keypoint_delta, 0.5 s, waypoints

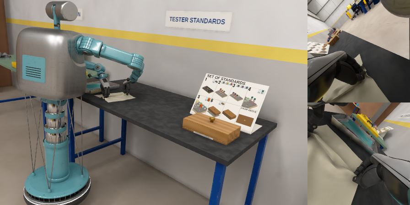R -178 533 1879, 0 100 0, -66 0 75, 1, tips 16 40 123, 21 54 125, 4 56 124. L -329 533 1752, 1 100 -1, -66 1 75, 0, tips 15 -40 123, 21 -56 124, 5 -51 125. Base. Camera 548, 2 30 95, 100 -8 0

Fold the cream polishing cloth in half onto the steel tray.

R501494501497500503503500496t502521491i498485494m501494497 L500495499499500499499500499t503477490i499511496m500509495 B500500500
